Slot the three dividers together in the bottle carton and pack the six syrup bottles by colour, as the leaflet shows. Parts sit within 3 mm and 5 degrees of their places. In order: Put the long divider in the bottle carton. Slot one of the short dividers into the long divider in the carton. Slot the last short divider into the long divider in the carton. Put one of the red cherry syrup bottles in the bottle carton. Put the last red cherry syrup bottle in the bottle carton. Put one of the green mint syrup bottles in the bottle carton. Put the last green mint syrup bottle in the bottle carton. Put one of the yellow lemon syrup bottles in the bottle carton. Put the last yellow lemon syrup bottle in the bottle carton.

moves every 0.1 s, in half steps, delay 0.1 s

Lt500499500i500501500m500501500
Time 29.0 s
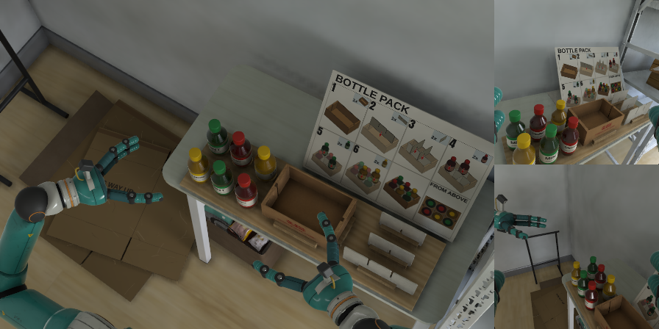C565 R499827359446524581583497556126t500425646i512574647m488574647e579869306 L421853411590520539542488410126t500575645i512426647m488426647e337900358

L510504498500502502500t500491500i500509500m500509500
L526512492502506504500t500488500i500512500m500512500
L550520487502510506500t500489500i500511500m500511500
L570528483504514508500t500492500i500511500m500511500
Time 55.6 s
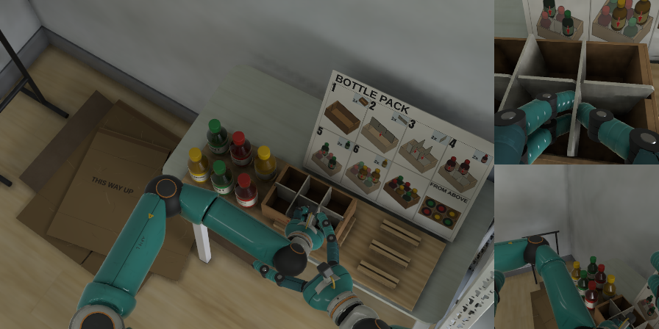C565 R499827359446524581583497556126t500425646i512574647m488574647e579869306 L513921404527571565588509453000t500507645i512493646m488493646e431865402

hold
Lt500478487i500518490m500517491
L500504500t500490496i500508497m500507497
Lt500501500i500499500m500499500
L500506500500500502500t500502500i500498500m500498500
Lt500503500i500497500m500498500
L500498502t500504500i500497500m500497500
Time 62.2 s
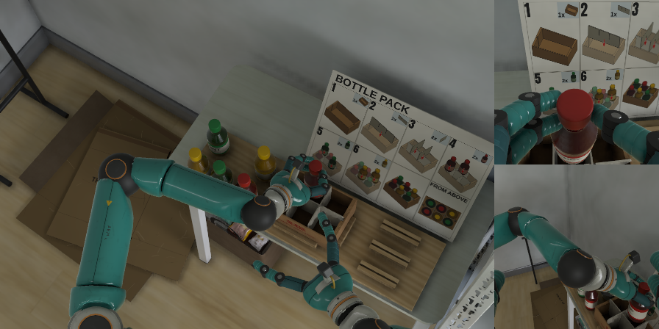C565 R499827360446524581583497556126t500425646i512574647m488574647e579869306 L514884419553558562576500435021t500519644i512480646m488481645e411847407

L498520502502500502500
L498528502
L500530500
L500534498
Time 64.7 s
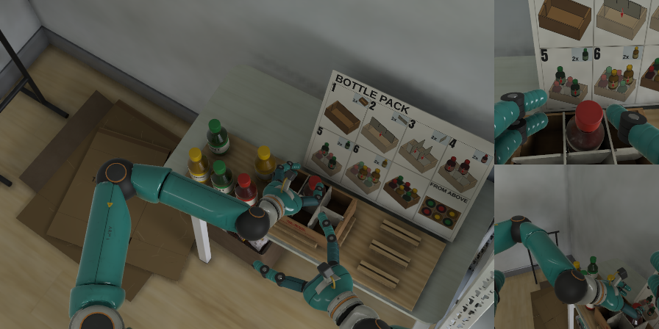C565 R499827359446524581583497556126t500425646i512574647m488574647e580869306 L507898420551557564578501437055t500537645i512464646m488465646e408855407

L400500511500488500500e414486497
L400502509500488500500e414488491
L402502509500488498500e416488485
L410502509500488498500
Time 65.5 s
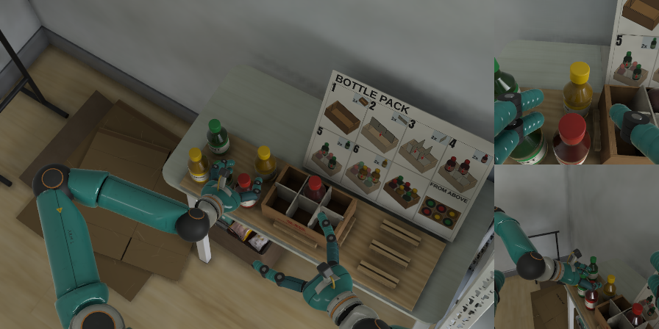C565 R499827359446524581583497556126t500425646i512574647m488574647e579869306 L472897424542557570586500448059t500539646i512463647m488462647e376850403

hold
hold
L502520498502498500500t500491500i500508500m500509500
L504540498t500488500i500512500m500512500
L502552500t500488500i500512500m500512500
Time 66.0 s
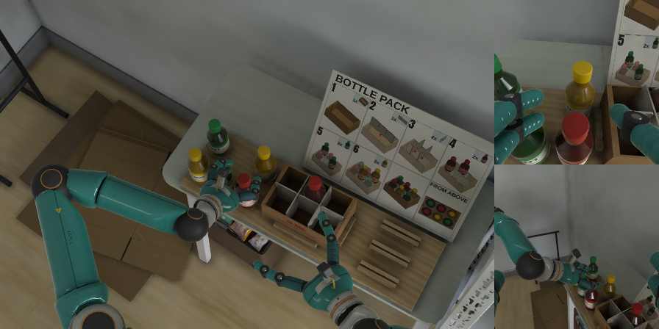C565 R499827359446524581583497556126t500425646i512574647m488574647e580869306 L472899424542557571586500449057t500537646i512464647m488464647e376851403

L500552500t500487500i500512500m500513500
L500536500t500496499i500503499m500503499
L500516500t500487496i500510497m500510497
L500506500t500496500i500505500m500505500
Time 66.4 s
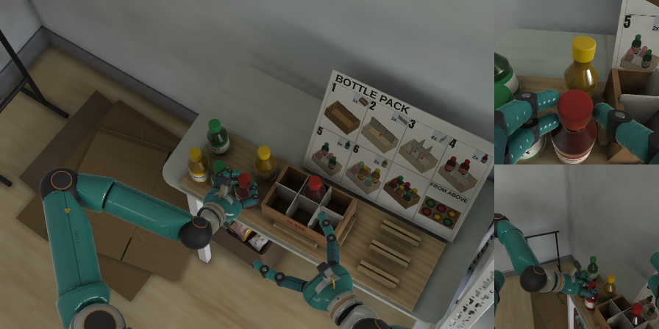C565 R499827359446524581583497556126t500425646i512574647m488574647e580869306 L472908423542557571586500449028t500523646i512477647m488478647e377857404

Lt500501501i500499501m500503501
Lt500495498i500504499m500503499
L500502500t500483493i500512496m500511496
Lt500474487i500520492m500518492
Lt500474487i500520492m500519492
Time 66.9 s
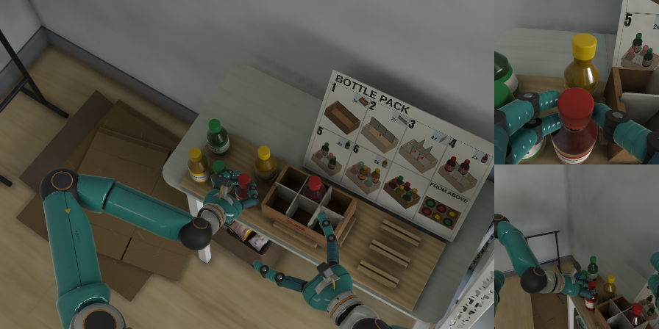C565 R499827359446524581583497556126t500425646i512574647m488574647e580869306 L472909423542557571586500449022t500519644i512479646m488481646e377858404

L500488500t500474488i500521492m500520492
L500470498e498472500
L502440500e494456498
L502412498500500500500
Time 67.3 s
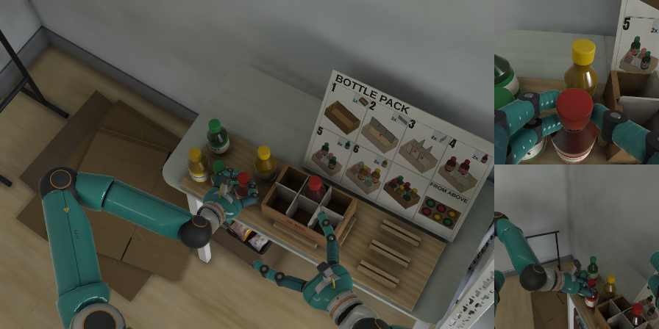C565 R499827360446524581583497556126t500425646i512574647m488574647e580869306 L472905423542557571586500449021t500519644i512479646m488481646e377855404

L516402492500506500500
L538410483500514500500
L560434475500522500500
L578466469500528500500
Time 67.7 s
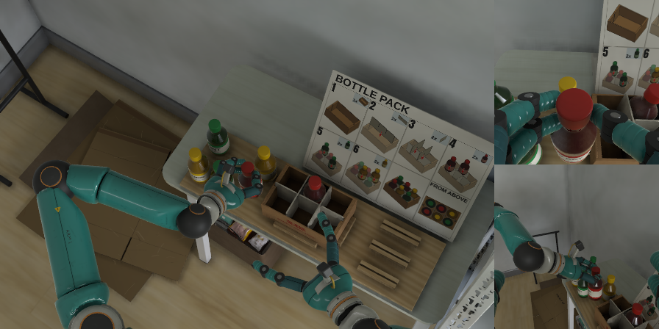C565 R499827359446524581583497556126t500425646i512574647m488574647e580869306 L477886421547557568582500443021t500518644i512479646m488481646e378845403

L574488471500528500500e540498511
L556496477500522500500e532496506
L532498486500512500500
L512498494
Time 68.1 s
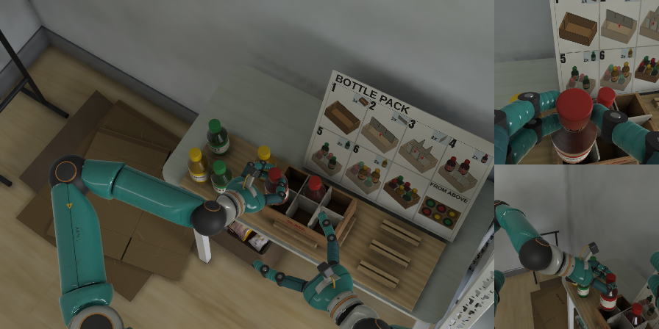C565 R499827360446524581583497556126t500425646i512574647m488574647e580869306 L492884415558558558571501429021t500518644i512479646m488481646e386844405

L502498498
hold
hold
L502510500
L506522500500500502500
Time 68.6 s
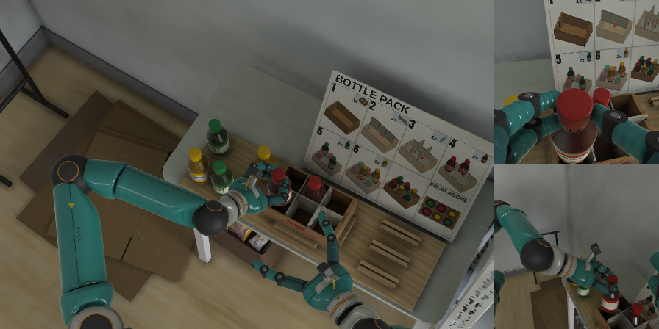C565 R499827360446524581583497556126t500425646i512574647m488574647e580869306 L492884415558557558570500429021t500518644i512479646m488481646e387844405

L504530500
L500532500
L500534500
L500538500
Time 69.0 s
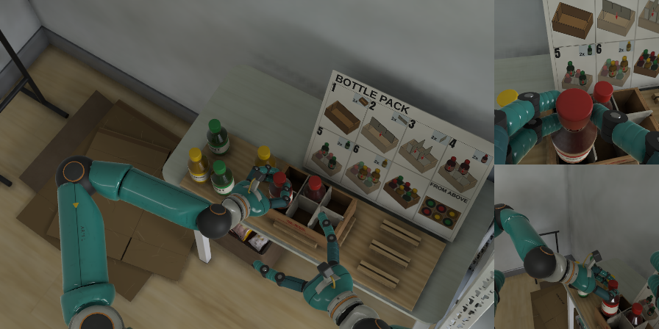C565 R499827360446524581583497556126t500425646i512574647m488574647e580869306 L493890415557558558570501429021t500518644i512479646m488481646e389847406

L500548500
L498558500e504530502
L498552500502500502500
L498540500
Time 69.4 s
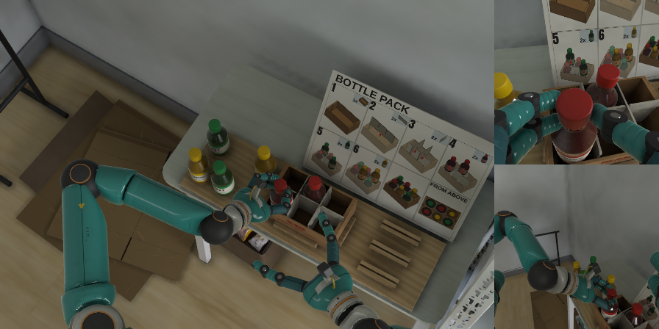C565 R499827360446524581583497556126t500425646i512574647m488574647e580869306 L493900415558558557570501429021t500518644i512479646m488481646e389854407

L500532500500500500500
L500524500
L498514498
hold
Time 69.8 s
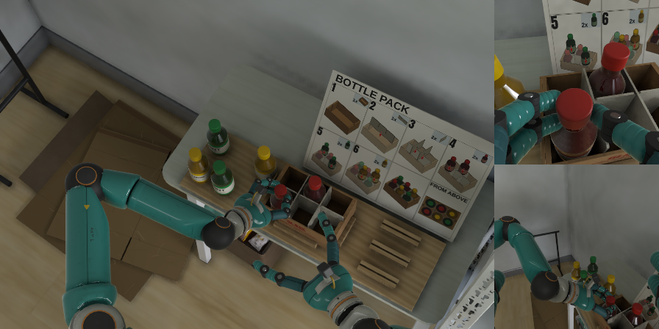C565 R499827360446524581583497556126t500425646i512574647m488574647e580869306 L493908415557558558570501429021t500518644i512479646m488481646e390859407

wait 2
L500504500t500481492i500516494m500516494
Lt500493498i500506499m500505499
Lt500501500i500499500m500499500
Lt500502500i500498500m500498500
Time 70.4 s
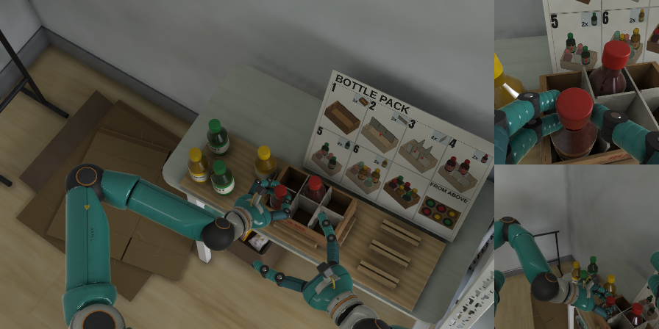C565 R499827359446524581583497556126t500425646i512574647m488574647e580869306 L493908415558558558570501429022t500519644i512479646m488481646e390859407

L500502500t500503500i500497500m500497500
Lt500504500i500497500m500496500
Lt500513500i500488500m500488500
Lt500516500i500486500m500485500
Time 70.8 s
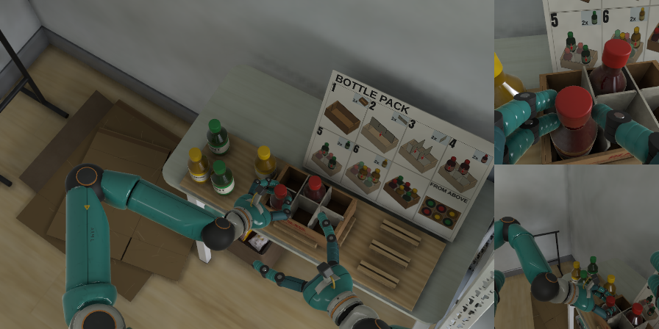C565 R499827359446524581583497556126t500425646i512574647m488574647e580869306 L493908415557558558570501429029t500522645i512475646m488477646e390859407

L500500500i500489500
Lt500507500m500493500
Lt500503501
hold
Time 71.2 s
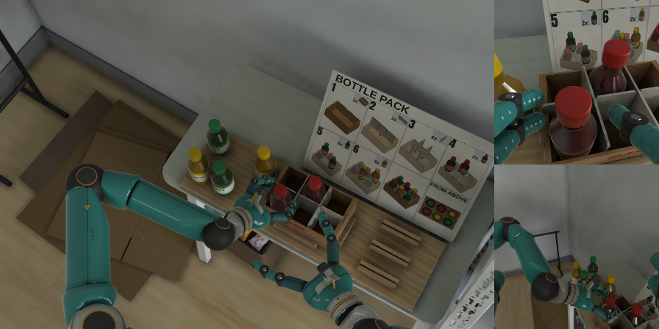C565 R499827359446524581583497556126t500425646i512574647m488574647e580869306 L493908415557558558570501429057t500537645i512463647m488464646e390859407

hold
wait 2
L500484500
L498464500
L482448508500496500500
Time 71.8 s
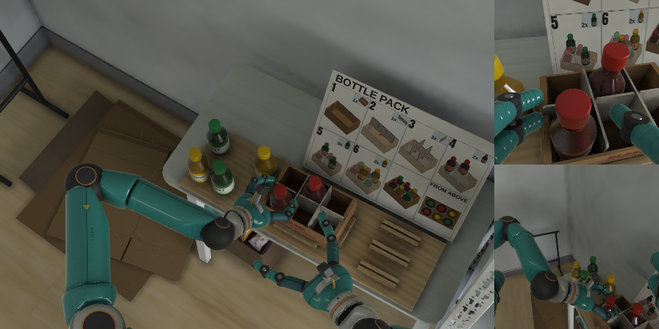C565 R499827360446524581583497556126t500425646i512574647m488574647e580869306 L493906415557558558570501429059t500539646i512462647m488463646e390858407

L462446517500490500500
L438466531500482498500e452468487
L419488539500478498500e436478483
L413500543500476498500e436486479
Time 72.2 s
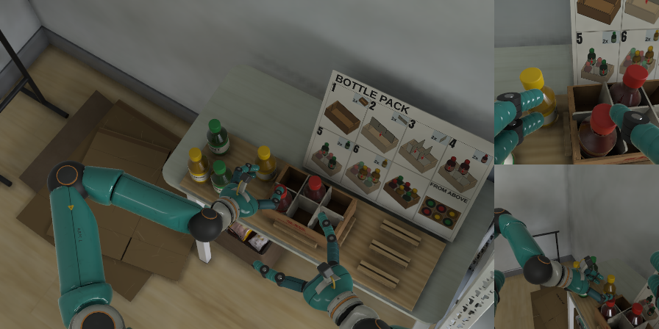C565 R499827359446524581583497556126t500425646i512574647m488574647e580869306 L483897420552558563577501436059t500539646i512462647m488463646e383851405

L413500545500476498500
L417498543500476498500
L424502537500478500500
L442500529500484500500
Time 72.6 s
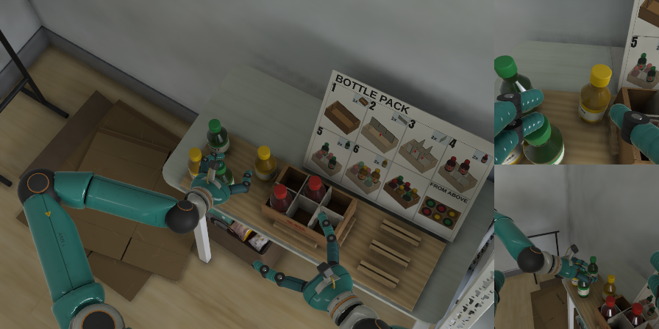C565 R499827359446524581583497556126t500425646i512574647m488574647e579869305 L465898429541557571587500450059t500539646i512462647m488463646e369849400

L460500519500488500500
L482500510
hold
hold
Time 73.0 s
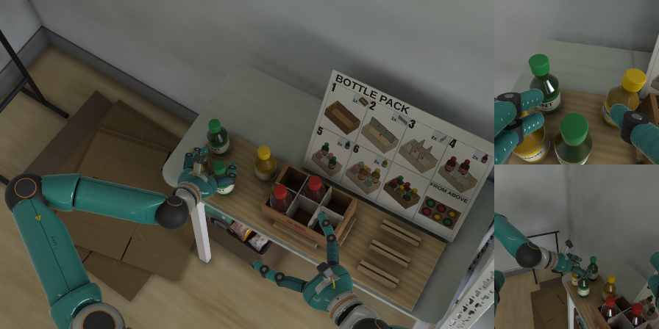C565 R499827359446524581583497556126t500425646i512574647m488574647e579869305 L457898433536557574590500457059t500539646i512462647m488463646e363847397

L500500500
L500504500t500496500i500504500m500504500
L500520498t500488500i500512500m500512500
L500538496t500488500i500512500
L500550498t500487500i500512500m500512500
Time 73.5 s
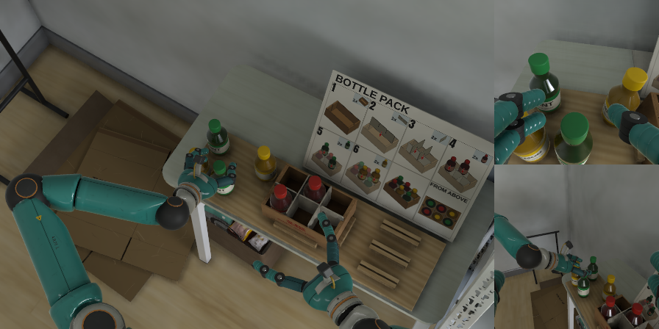C565 R499827359446524581583497556126t500425646i512574647m488574647e579869305 L457899433536557574590500457052t500535646i512466647m488466646e363848397

L500550500t500489500i500512500m500512500e508522506
L500534500t500492498i500505499m500505499e506514504
L502516500t500497500i500503500m500502500e504508502
Lt500495499i500504499m500503500e504500502
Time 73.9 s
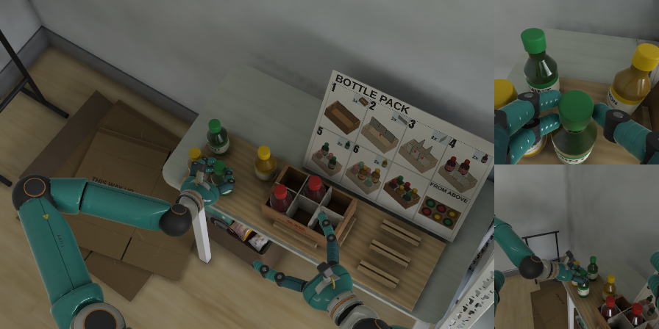C565 R499827359446524581583497556126t500425646i512574647m488574647e579869306 L457909433536557574590500457025t500521646i512479647m488479646e365853399

L500502500t500485495i500513496m500511497
Lt500475489i500521492m500519493
Lt500474487i500522491m500520492
L500498500t500477490i500520493m500517494
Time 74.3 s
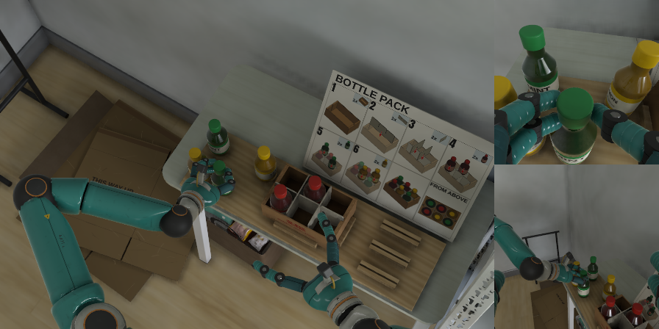C565 R499827359446524581583497556126t500425646i512574647m488574647e580869306 L457909433536557574590500457022t500519645i512479646m488481646e365853399

L500482500t500479491i500519494m500516495
L500460500t500480491
L500432500t500481492i500518494m500515495
L500412496t500482492i500517494
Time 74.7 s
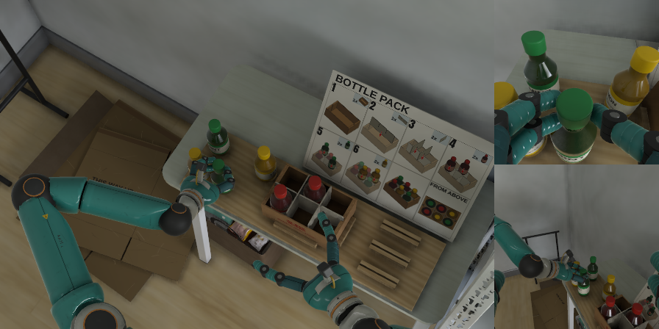C565 R499827360446524581583497556126t500425646i512574647m488574647e580869306 L457906433536557574590500457021t500519645i512480647m488481646e364851398

L500398498t500483493i500516494m500513495
L504398498t500484493
L518406496498504498500t500484494i500515495m500512496e504456492
L538418494498508498500
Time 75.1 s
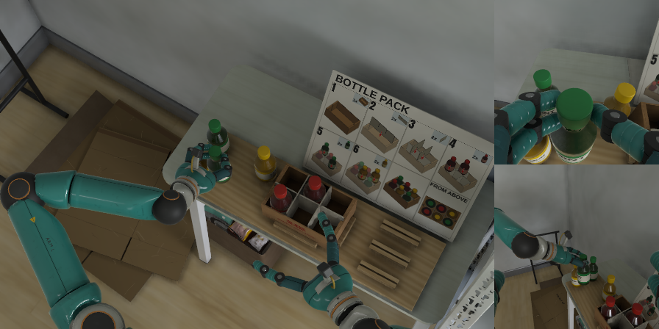C565 R499827359446524581583497556126t500425646i512574647m488574647e580869306 L458886433536557574590500456021t500519645i512480647m488481646e362842396

L564448491500516500500
L588478489502522500500
L598494489502522500500
L600496489502522500500
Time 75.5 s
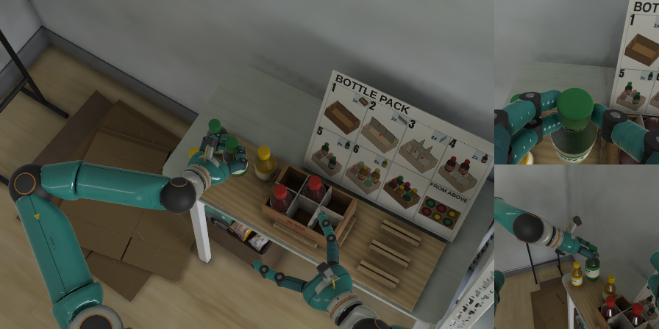C565 R499827359446524581583497556126t500425646i512574647m488574647e580869306 L471874431544557569585500447022t500519645i512480647m488481646e370839399

L598498489500524500500
L596502489500524500500e568506519
L580522491500520500500e558508513
L560540493502514500500
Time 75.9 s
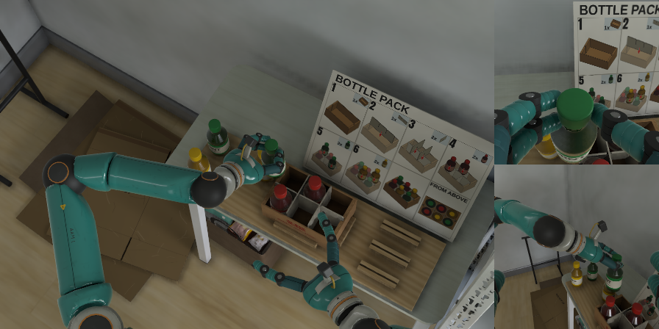C565 R499827360446524581583497556126t500425646i512574647m488574647e580869306 L493875428555558561574500433022t500519645i512480647m488481646e386841404

L532548496t500485494i500514495m500511496
L510538498
L498520500
L498506500500502500500
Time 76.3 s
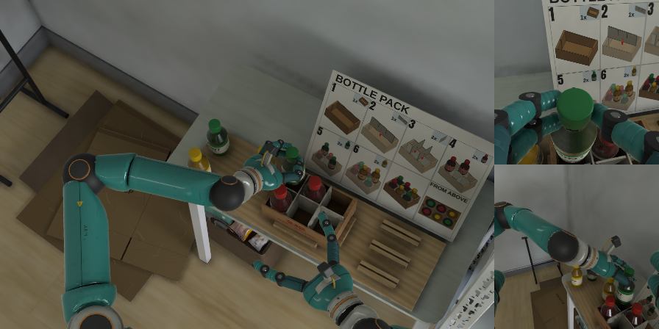C565 R499827360446524581583497556126t500425646i512574647m488574647e579869305 L501883427558557558570500429022t500519645i512480647m488481646e393845406

Lt500484494
hold
L500500498
L500510500
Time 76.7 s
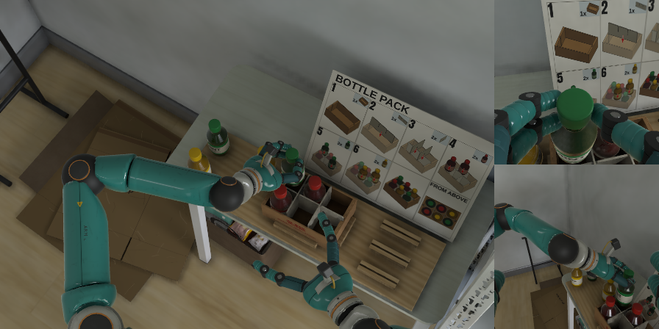C565 R499827360446524581583497556126t500425646i512574647m488574647e579869305 L501884427559557557570500428022t500519645i512480647m488481646e392846406

L500522500500500502500
L500528502
L500530500
L498534500
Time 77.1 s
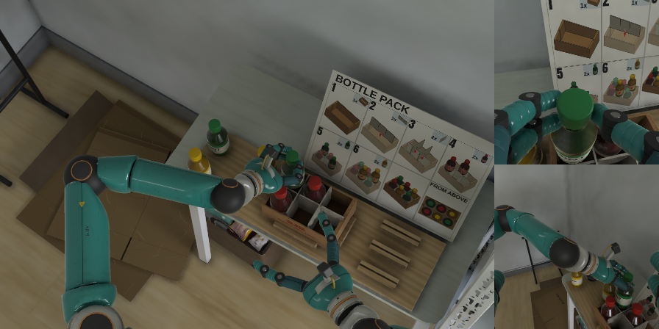C565 R499827360446524581583497556126t500425646i512574647m488574647e579869305 L501888427558558557570501428022t500519645i512480647m488481646e393848407

L500538500
L500548500
L500556498
L498552498e502524502
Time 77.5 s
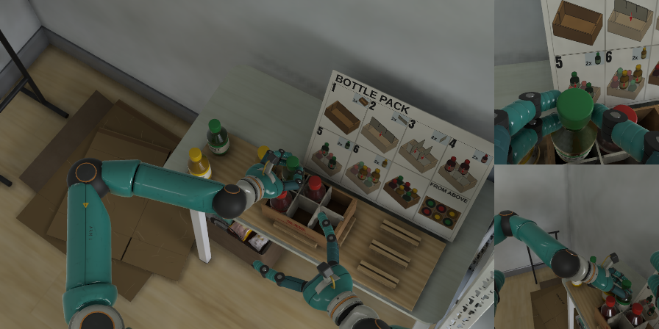C565 R499827359446524581583497556126t500425646i512574647m488574647e579869305 L501897427558558557570501428022t500519645i512480647m488481646e393854407

L498540500
L500528500
L500522498
L500514498
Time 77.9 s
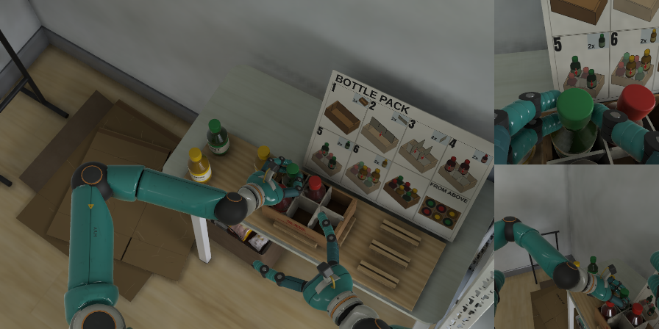C565 R499827359446524581583497556126t500425646i512574647m488574647e580869306 L501907427558558557570500428022t500519645i512480647m488481646e394858407

hold
hold
L500502500t500488496i500511496m500509497
Lt500496499i500504499m500503499
Lt500501500i500499500m500499500
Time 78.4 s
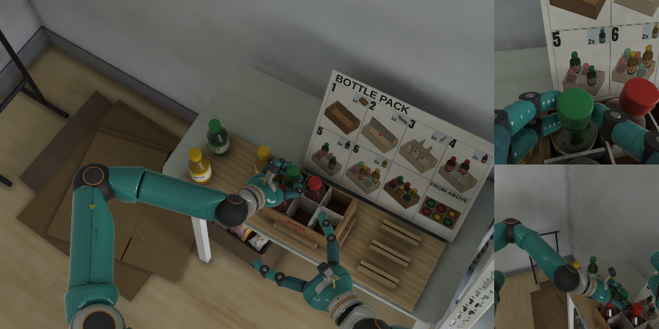C565 R499827359446524581583497556126t500425646i512574647m488574647e580869306 L501908427558558557570500428022t500519645i512480647m488481646e394860407

Lt500502500i500498500m500498500
Lt500503500i500497500m500497500
Lt500504500i500496500m500496500
Lt500512500i500489500m500488500
Lt500516500i500486500m500485500
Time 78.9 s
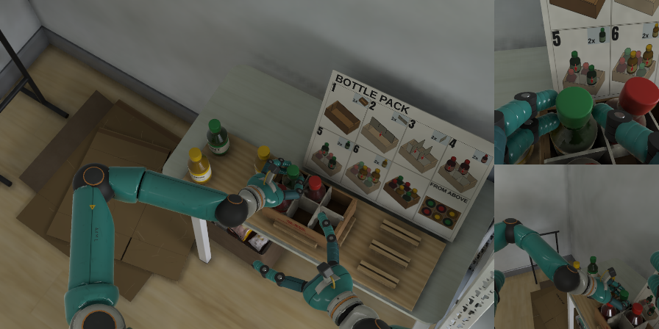C565 R499827359446524581583497556126t500425646i512574647m488574647e580869306 L501909427558558557570500428031t500524646i512475647m488476646e394860407

hold
hold
Lt500504500
L500500500
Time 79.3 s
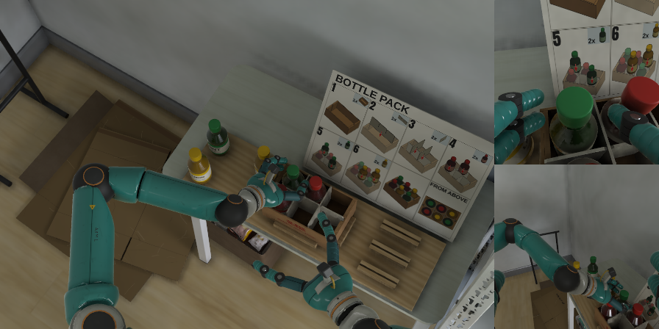C565 R499827359446524581583497556126t500425646i512574647m488574647e580869306 L501909427558558557570500428057t500537646i512463647m488463646e394860407

hold
L500502500t500502500
L500500500t500502500
L500480500
L496458502
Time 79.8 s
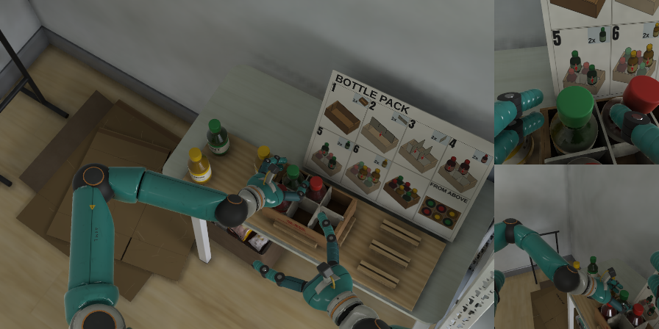C565 R499827359446524581583497556126t500425646i512574647m488574647e580869306 L501909427558558557570500428060t500539646i512462647m488463646e394860407

L478446514500494500500
L458448529500488500500
L435466547500482500500t500499500e448470491
L419490557498478500500t500499500e442480487
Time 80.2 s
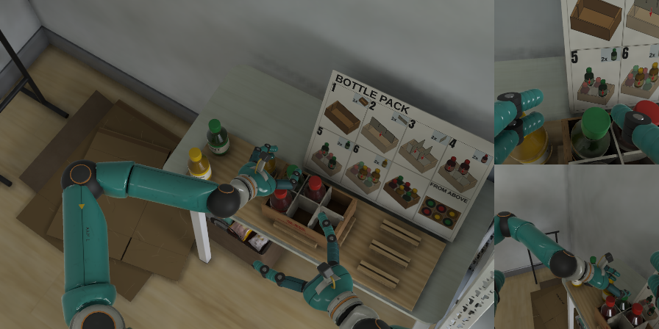C565 R499827359446524581583497556126t500425646i512574647m488574647e580869306 L495898432555558561574501433061t500540646i512462647m488463646e389854407

L411498563500476498500e438488483
L411500563500476498500
L413502563500476500500
L413502563500476500500
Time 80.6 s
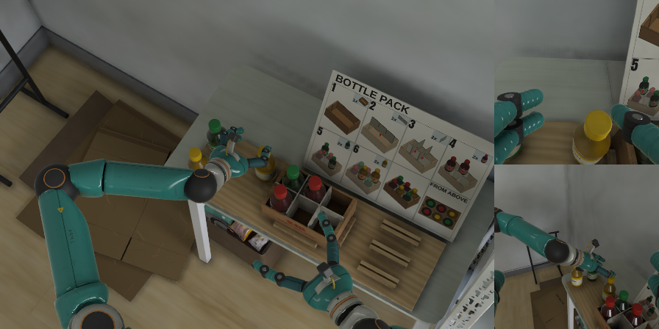C565 R499827359446524581583497556126t500425646i512574647m488574647e579869305 L475897446544558569585500447060t500539646i512462647m488463646e377851403

L415498561502476500500
L421498555502478500500
L439500541500484500500
L460500529500488498500e482492492
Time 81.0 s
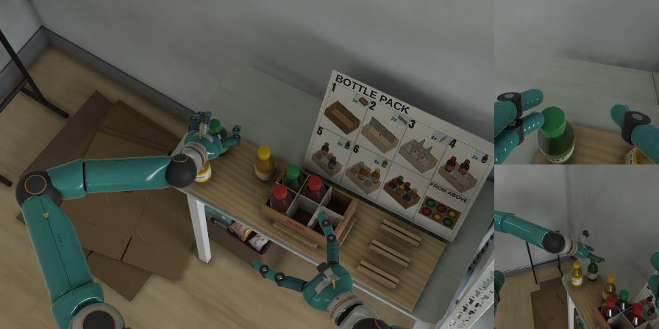C565 R499827359446524581583497556126t500425646i512574647m488574647e579869305 L458897459532557576592500461060t500539646i512462647m488463646e367850400

L480500516e492494496
Le502496500
hold
hold
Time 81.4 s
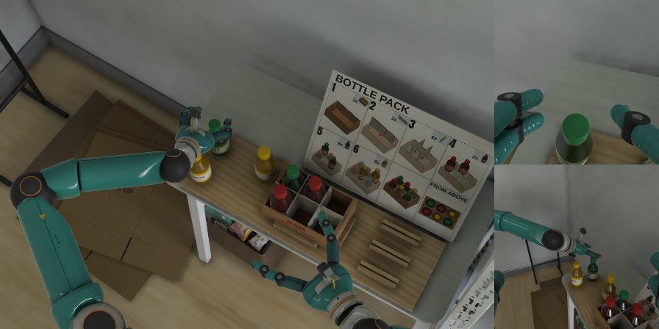C565 R499827359446524581583497556126t500425646i512574647m488574647e580869306 L454897462529557577594499465060t500539646i512462647m488463646e365848398

hold
hold
L502520498t500492500i500509500m500508500
L502542496500500502500t500488500i500512500m500512500
L502554498t500488500i500512500m500512500
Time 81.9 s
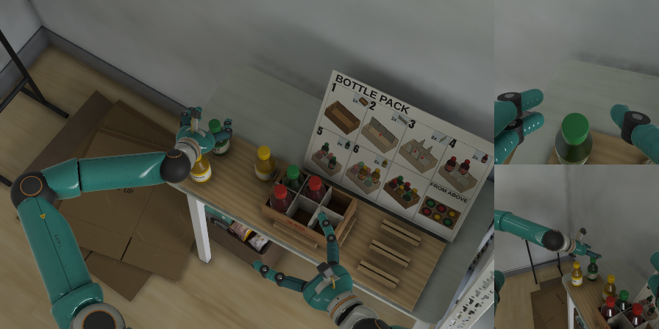C565 R499827359446524581583497556126t500425646i512574647m488574647e579869306 L454899461529557577594499465057t500538646i512463647m488464646e366849399

L502552500t500488500i500513500m500512500
L500536500t500497500i500502499m500501500
L500516500t500491498i500507498m500506499
L500504500t500482493i500515495m500514496
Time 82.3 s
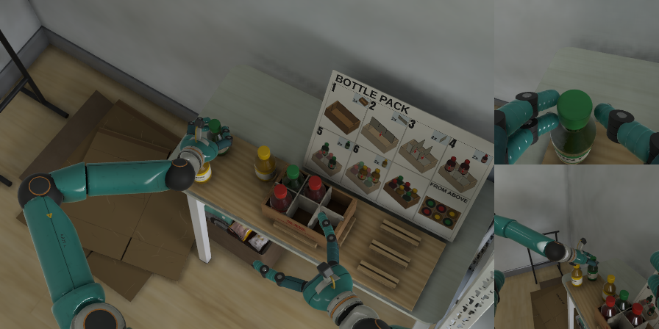C565 R499827360446524581583497556126t500425646i512574647m488574647e579869306 L455909461529557577594500465030t500524646i512477647m488477647e367854400

L500502500t500473488i500522492m500522492
Lt500475488i500522492m500519493
Li500522491
L500498500i500522492
L500482500
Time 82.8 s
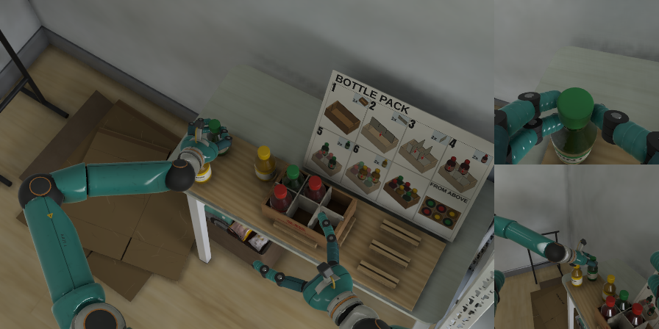C565 R499827359446524581583497556126t500425646i512574647m488574647e579869306 L455910461529557577594500465021t500519644i512480646m488482645e367854400

L500460500
L500428498
L500410496
L502398496e490454492
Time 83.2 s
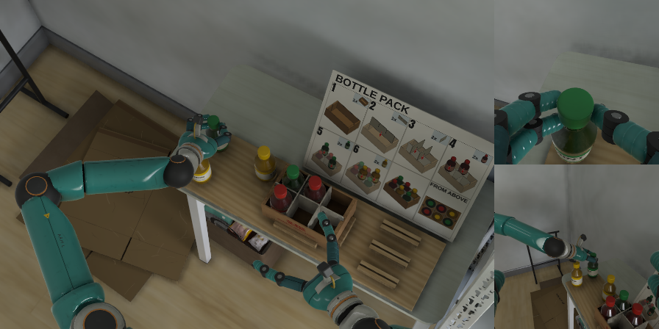C565 R499827360446524581583497556126t500425646i512574647m488574647e579869306 L455902461529558577594500465021t500519644i512480646m488482645e366851399

L504398494500502498500e496454490
L516402482500506498500e500460492
L530414468498510500500
L549438451498516500500
